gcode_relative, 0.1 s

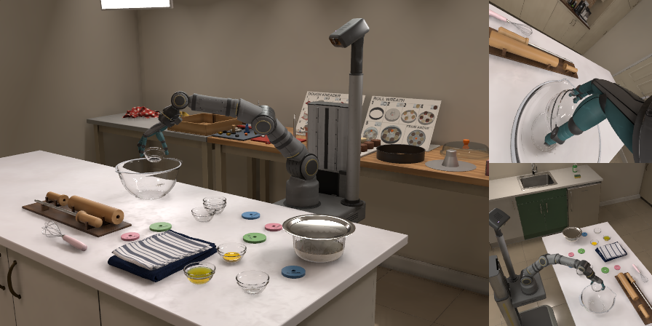R 524 -342 177, 2 2 -100, 72 -69 0, 77, tips 16 -10 103, 20 83 106, 2 77 106. Base. Camera 1813 1171 614, -74 -62 -24, -64 77 -2

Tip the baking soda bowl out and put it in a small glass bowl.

G91 G1 X-5.3 Y7.6 Z0.3 A-3.1 B3.0 C1.0 S62.5
